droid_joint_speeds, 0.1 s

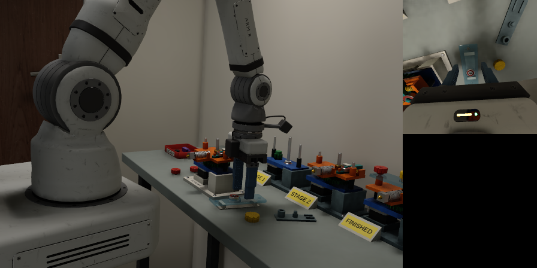R joints 3 28 132 0 21 17, 441 -21 41, -1 0 -100, -35 -93 0, 54. Torso joints 471. Base. Camera -233 -660 349, 63 75 -20, 77 -64 5

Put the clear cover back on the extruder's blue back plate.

[-0.01, 0.06, 0.01, 0.00, -0.07, 0.01, 0.51, -0.001, 0.000, 0.000, 0.00]
